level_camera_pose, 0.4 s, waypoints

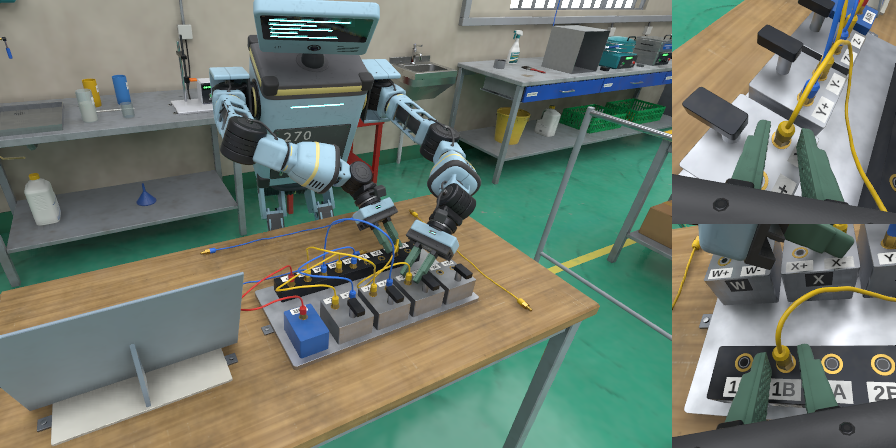R 177 629 922, 50 65 -58, -76 0 -65, 25. L 202 613 784, -52 63 -57, -74 -1 67, 25. Base. Camera 696, 2 52 85, 100 -4 0
R544657481550565442424500435025 L551653446448563443426499567025 B500500500

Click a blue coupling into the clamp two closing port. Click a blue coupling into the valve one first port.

R540626486 L555616451448563443426499567025
